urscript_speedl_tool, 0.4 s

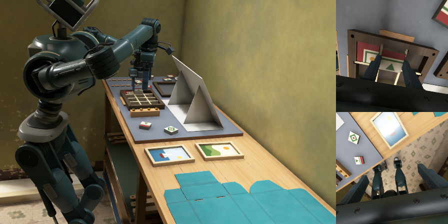R -48 414 1291, 0 100 0, -5 0 -100, 110. L -118 662 1917, 1 100 1, 95 -1 31, 47. Base. Camera 1590, 3 38 92, 100 -8 0

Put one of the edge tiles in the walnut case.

speedl(in_tool([0.000, 0.000, 0.000, 0.00, 0.00, 0.00]), a=5) # right
rq_move(0) # right
speedl(in_tool([0.000, 0.000, 0.022, 0.00, 0.00, 0.00]), a=5) # left
rq_move(168) # left
set_base([0.000, 0.000, 0.000])
